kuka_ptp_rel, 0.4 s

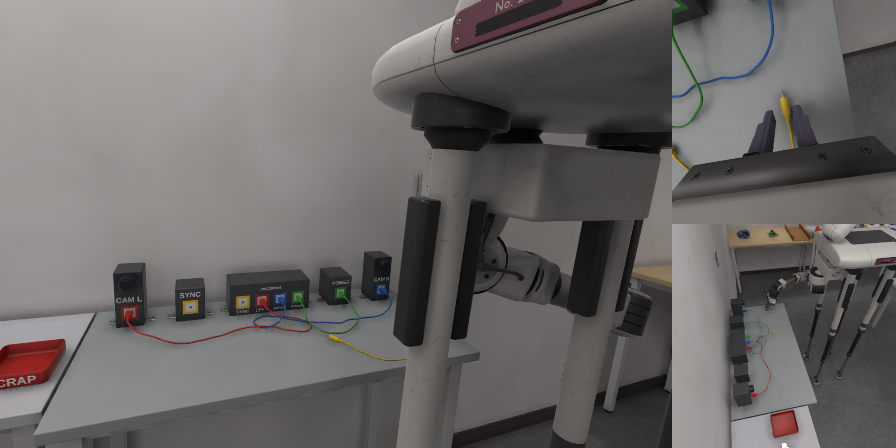R joints 105 73 -98 141 59 -78 36, 587 -155 48, 43 1 -90, 0 -100 -1, 25. Torso joints 656. Base. Camera -228 430 468, 91 -38 -18, -38 -92 6

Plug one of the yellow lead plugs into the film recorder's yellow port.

PTP_REL {A1 -0.83, A2 -2.11, A3 -3.76, A4 -2.70, A5 -4.04, A6 1.60, A7 -0.71}
